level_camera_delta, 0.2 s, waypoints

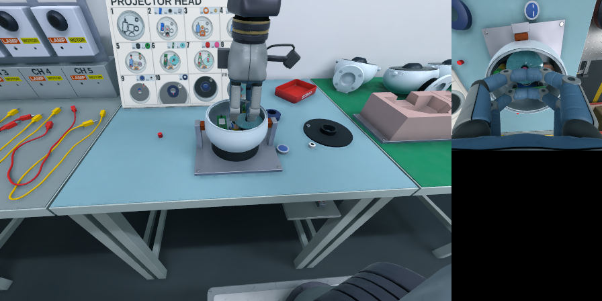R 34 219 346, -3 100 0, -1 0 -100, 0, tips 18 -5 128, 18 4 128, -18 5 131, -18 -5 130. Base. Head -4 43. Camera 1072, 0 68 73, 100 0 0

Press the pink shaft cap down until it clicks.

R500513500500500501500t500517489i500473479m500472474r500528475 B500500500 E499500
